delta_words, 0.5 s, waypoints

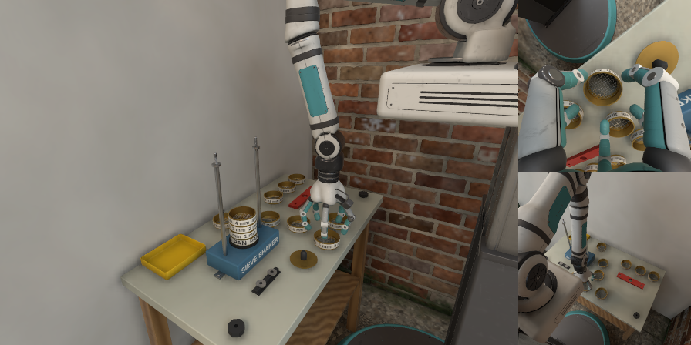R 181 475 748, 0 100 0, -81 1 58, 90, tips 0 -53 146, 50 -16 146, 31 43 146, -31 43 146, -50 -17 146. Base. Camera 543, -2 37 93, 100 4 0

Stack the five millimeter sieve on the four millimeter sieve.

R right 3 down 11 away 2 tipaway 0 open 1t500500500i500500500m500499500r500500500l500500500 B500500500
